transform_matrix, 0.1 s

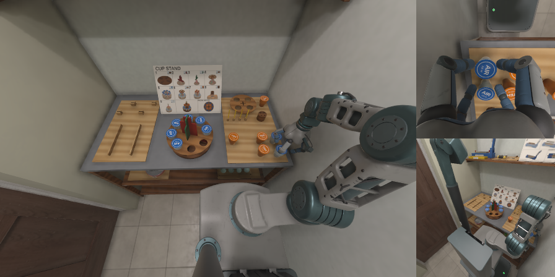R 358 -240 115, 0 0 -100, 71 71 0, 68, tips 0 -44 158, 43 0 158, 0 44 158, -44 0 158. Base. Camera 10 161 729, 54 -1 -84, -2 -100 0
matrix: -0.709 0.705 0.001 0.358 0.705 0.709 0.001 -0.240 0.000 0.001 -1.000 0.115; gripper: 0.068; thumb: 0.000 -0.044 0.158; index: 0.043 0.000 0.158; middle: 0.000 0.044 0.158; ring: -0.044 0.000 0.158
base: 0.000 0.000 0.000

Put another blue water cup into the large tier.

matrix: -0.709 0.706 0.001 0.358 0.706 0.709 0.001 -0.239 0.000 0.001 -1.000 0.103; gripper: 0.076; thumb: 0.000 -0.048 0.158; index: 0.047 0.000 0.158; middle: 0.000 0.048 0.158; ring: -0.048 0.000 0.158
